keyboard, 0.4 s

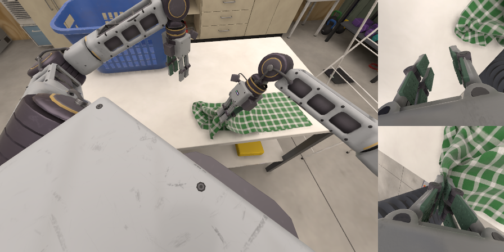R 133 471 344, -47 88 -7, 85 47 22, 2. L -44 399 510, -1 100 0, 79 1 -61, 44. Camera 592, 0 85 53, 100 0 0

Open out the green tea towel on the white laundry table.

R> d26 f39 w20 q1 x1 L> x1
